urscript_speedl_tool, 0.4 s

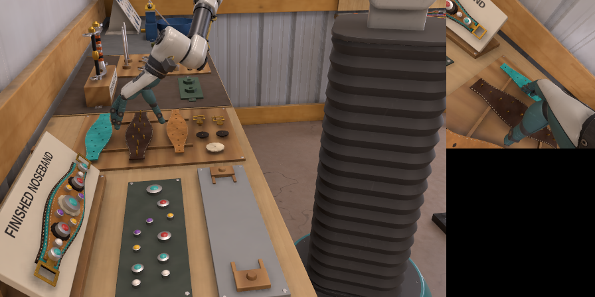R -224 443 1019, 3 100 -1, -98 3 -21, 96, tips 15 -12 123, 21 106 124, 4 106 125, -13 107 122, -28 104 102. Base. Camera 498, 0 46 89, 100 0 0

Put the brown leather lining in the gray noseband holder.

speedl(in_tool([-0.049, 0.011, 0.022, -0.03, -0.03, 0.11]), a=5)
rq_move(0)
set_thumb([0.000, 0.000, 0.000])
set_index([0.000, 0.000, 0.000])
set_middle([0.000, 0.000, 0.000])
set_ring([0.000, 0.000, 0.000])
set_little([0.000, 0.000, 0.000])
set_base([0.000, 0.000, 0.000])
